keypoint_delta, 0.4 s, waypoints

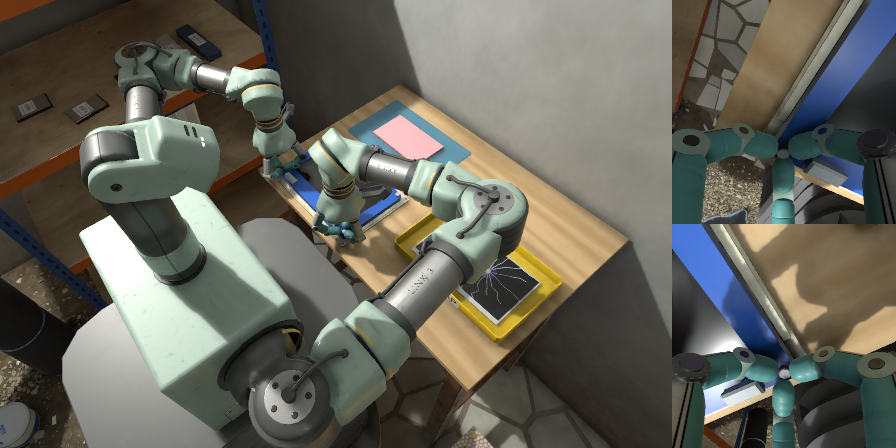R -44 806 547, 0 100 0, -37 0 -93, 11, tips 0 -14 131, 12 7 131, -11 6 131. L -191 809 737, 0 100 0, 99 0 14, 11, tips 0 13 130, 12 -7 131, -11 -7 130. Base. Camera 1644, -6 82 58, 100 8 0

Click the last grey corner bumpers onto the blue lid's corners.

R518443504514500536486500465t500481503i516510503m483510503 L510443511542499507458499495t500522504i516490503m481490504 B500500500
